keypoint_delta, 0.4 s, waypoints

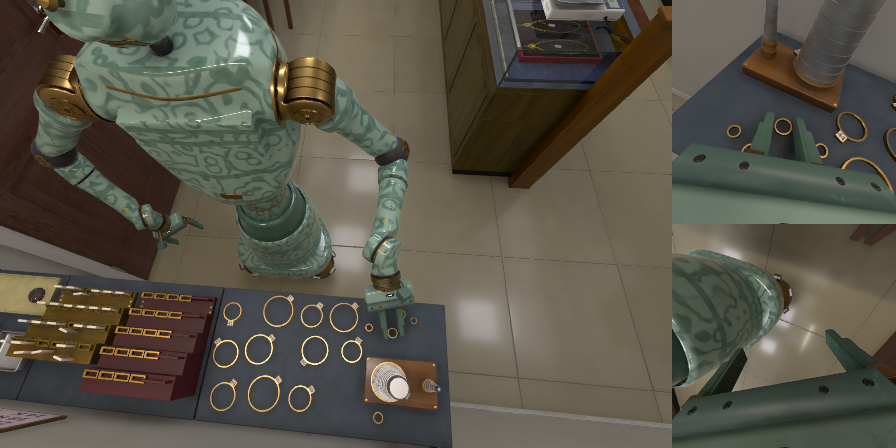R -634 1104 448, 24 97 8, -87 25 -43, 110. L 108 785 57, 14 59 -80, -99 0 -17, 27. Base. Camera 1650, -3 92 40, 100 4 0

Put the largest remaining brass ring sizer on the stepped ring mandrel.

R500500500 L500500500510501501490501498 B500500500
